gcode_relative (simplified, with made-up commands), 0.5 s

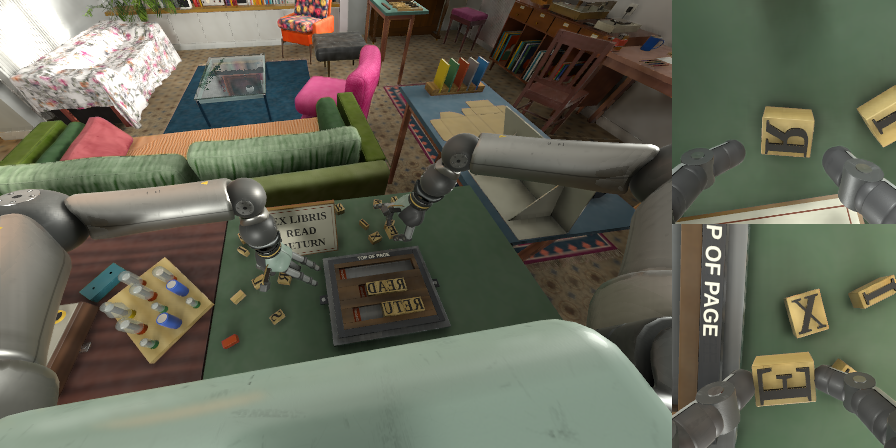R 493 -252 92, 9 22 -97, 98 16 13, 33, tips 0 -26 145, 23 93 137, 0 25 146, -23 91 138. L 415 104 56, -1 -2 -100, 28 96 -2, 47, tips 0 33 145, 23 -103 129, 0 -31 147, -23 -102 129. Base. Head -9 54. Camera 127 -13 682, 57 -9 -81, -15 -99 0

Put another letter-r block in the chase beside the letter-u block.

T1 G91 G1 X-91.8 Y-31.3 Z-10.5 A0.2 B-1.5 C-9.0 S18.0
T2 G91 G1 X0.0 Y0.0 Z0.0 A0.0 B0.0 C0.0 S47.0
